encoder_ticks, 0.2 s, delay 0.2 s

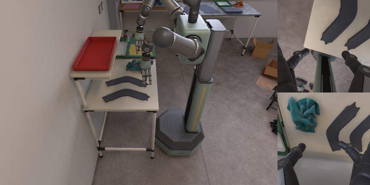R joints 138 35 -126 130 -62 18 77, 442 -169 287, 14 -1 -99, -22 98 -4, 76, tips 0 -53 145, 23 103 129, 0 41 146, -23 103 129. L joints 133 40 -123 141 -65 12 -71, 383 188 247, 10 1 -99, 25 -97 2, 76, tips 0 52 145, 23 -100 132, 0 -41 147, -23 -100 132. Torso joints 768. Base. Camera 366 1243 1039, 4 -74 -67, -100 -3 -2
3622,2444,617,3531,1345,2250,2924,76,0,-53,145,23,103,129,0,41,146,-23,103,129,3564,2509,644,3651,1311,2184,1244,76,0,52,145,23,-100,132,0,-41,147,-23,-100,132,768,0,0,2048

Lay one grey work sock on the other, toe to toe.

3384,2479,634,3520,1386,1928,2808,55,0,-39,145,23,103,129,0,33,146,-23,103,129,3478,2357,677,3608,1376,2132,1179,54,0,39,145,23,-103,129,0,-31,147,-23,-103,129,768,0,0,2048
